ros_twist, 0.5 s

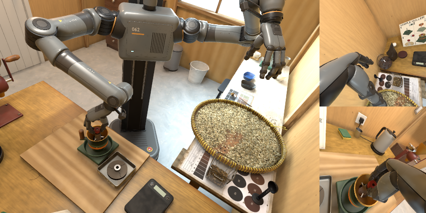R 454 -242 891, 1 1 -100, 0 -100 -1, 18, tips 16 30 123, 25 64 124, 6 66 124, -13 41 58. L 524 306 1281, 0 0 -100, -100 0 0, 96, tips 17 13 122, 29 -106 123, 6 -107 125, -18 -107 121. Base. Camera 1018 -179 1557, -71 25 -66, 19 97 16

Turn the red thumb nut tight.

right_twist: {linear: {x: -0.002, y: -0.007, z: -0.001}, angular: {x: 0.00, y: 0.01, z: -2.25}}
right_gripper: {position: 0.003}
right_thumb: {thumb_x: 0.000, thumb_y: 0.000, thumb_z: 0.000}
right_index: {index_x: 0.000, index_y: 0.000, index_z: 0.000}
right_middle: {middle_x: 0.000, middle_y: 0.000, middle_z: 0.000}
right_ring: {ring_x: 0.000, ring_y: 0.000, ring_z: 0.000}
left_twist: {linear: {x: 0.000, y: 0.000, z: 0.000}, angular: {x: 0.00, y: 0.00, z: 0.00}}
left_gripper: {position: 0.096}
left_thumb: {thumb_x: 0.000, thumb_y: 0.000, thumb_z: 0.000}
left_index: {index_x: 0.000, index_y: 0.000, index_z: 0.000}
left_middle: {middle_x: 0.000, middle_y: 0.000, middle_z: 0.000}
left_ring: {ring_x: 0.000, ring_y: 0.000, ring_z: 0.000}
cmd_vel: {linear: {x: 0.000, y: 0.000}, angular: {z: 0.000}}
